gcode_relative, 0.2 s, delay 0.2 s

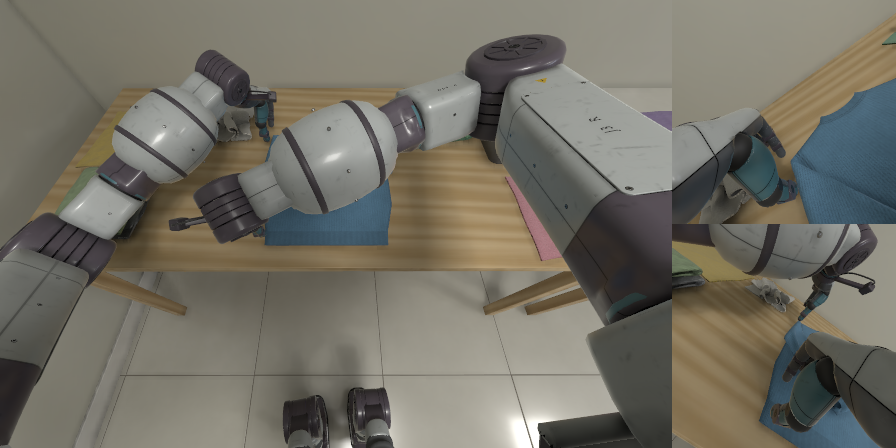R 540 140 849, 0 0 -100, 100 -4 0, 25, tips 22 26 153, 22 90 155, 9 54 93. L 874 134 849, 0 0 -100, -99 17 0, 27, tips 21 -25 154, 22 -90 155, 9 -55 93. Base. Head -6 60. Camera 200 -7 1382, 50 -5 -86, -11 -99 0

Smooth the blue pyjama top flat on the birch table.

T1 G91 G1 X2.0 Y-0.7 Z-10.3 A0.0 B0.0 C0.0 S25.9
T2 G91 G1 X-1.2 Y-1.1 Z-10.5 A0.0 B0.0 C0.0 S26.5
